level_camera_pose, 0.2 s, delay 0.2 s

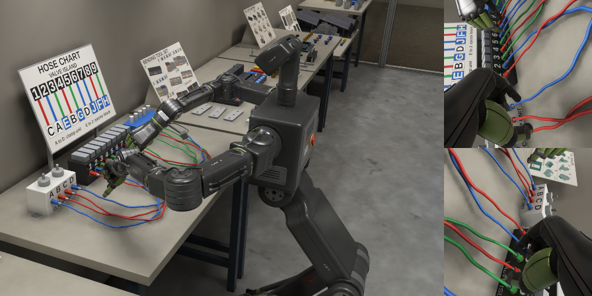R -287 862 1728, -50 83 25, -49 -3 -87, 17, tips 15 24 124, 15 69 125, 7 43 74, -10 41 66, -21 39 60. L -330 859 1465, -55 83 4, -3 2 -100, 23, tips 15 -20 124, 15 -73 125, 6 -43 74, -10 -40 66, -22 -39 60. Base. Camera 1804, 2 43 90, 100 -5 0
R428715682450583525451497413017t500500500i500500500m500500500r500500500l500500500 L417715616445583504497502400023t500500500i500500500m500500500r500500500l500500500 B500500500

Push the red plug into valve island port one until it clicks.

R448715698455584529442498418022t500496500i500504500r500500499 L432714611447585498507501400028t500504500i500496500
